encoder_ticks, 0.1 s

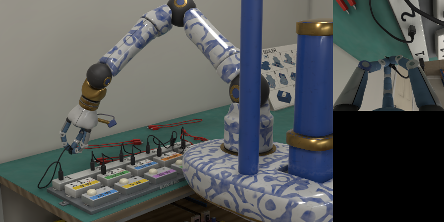R joints 5 47 59 111 -81 42 -19, 487 321 102, 37 19 -91, -50 87 -2, 3, tips 0 -5 144, 11 3 145, -11 3 145. Torso joints 491. Base. Camera -845 1162 599, 71 -66 -24, -68 -73 -2
2108,2588,2721,3312,1122,2526,1830,3,0,-5,144,11,3,145,-11,3,145,491,0,0,2048

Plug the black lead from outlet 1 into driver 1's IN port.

2180,2572,2787,3402,1161,2410,1969,11,0,5,138,-17,-5,126,17,-5,125,491,0,0,2048
